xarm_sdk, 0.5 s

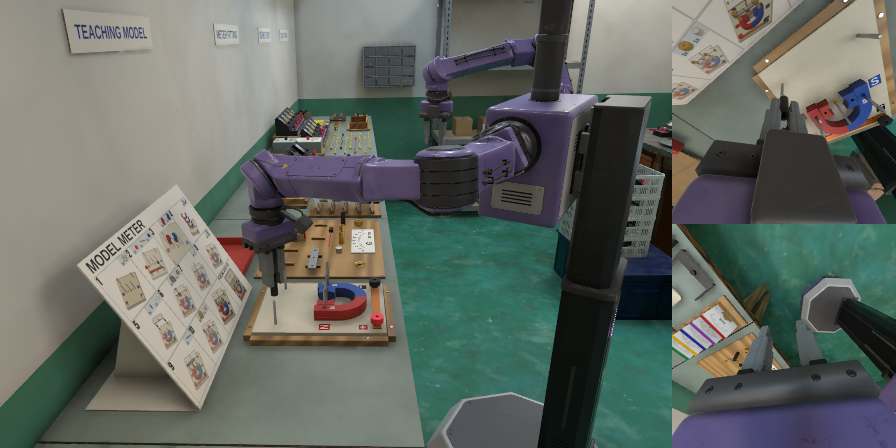R 420 -245 244, 0 0 -100, -97 -22 0, 35. L 390 573 117, 0 0 -100, -22 -98 0, 14. Base. Camera -219 1217 558, 54 -77 -35, -82 -57 -2
right.set_servo_cartesian([419.9, -244.8, 244.3, -179.8, 0.2, -77.0])
right.set_gripper_position(315)
left.set_servo_cartesian([390.0, 572.9, 116.7, 179.8, 0.0, -12.5])
left.set_gripper_position(123)
base.move(0.0, 0.0, 0.0)

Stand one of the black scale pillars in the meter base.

right.set_servo_cartesian([420.2, -245.1, 244.2, -179.9, 0.2, -77.0])
left.set_servo_cartesian([389.2, 576.1, 108.6, 180.0, 0.0, -12.5])
left.set_gripper_position(0)
